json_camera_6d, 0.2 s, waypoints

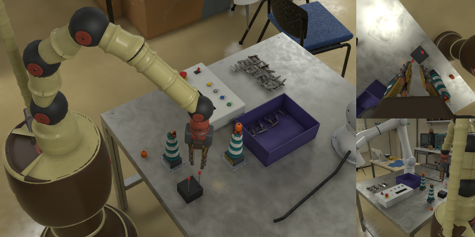R 70 151 1602, 0 66 75, -99 -9 8, 23. Base. Camera 1498, -1 -67 -74
{"arm": {"position": [0.070, 0.151, 1.602], "rotation": [-0.123, 0.748, -0.652, -0.992, -0.093, 0.081], "gripper": 0.023}, "base": [0.000, 0.000, 0.000]}

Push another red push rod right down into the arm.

{"arm": {"position": [0.078, 0.176, 1.611], "rotation": [-0.158, 0.735, -0.660, -0.987, -0.113, 0.110], "gripper": 0.023}, "base": [0.000, 0.000, 0.000]}
